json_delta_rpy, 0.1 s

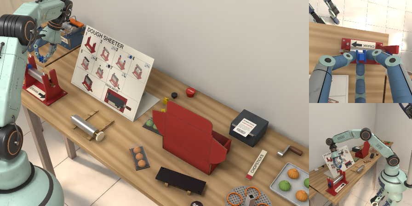R 510 -83 1067, -22 44 -87, 93 37 -5, 18, tips 0 -16 147, 16 9 147, -15 9 146. Base. Camera -907 -422 2076, 72 -8 -69, -11 -99 0

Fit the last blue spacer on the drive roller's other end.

{"arm": {"grip": 0.14, "index": {"index_x": -2.2, "index_y": -0.5, "index_z": -0.9}, "middle": {"middle_x": -1.4, "middle_y": 0.3, "middle_z": 0.8}}}
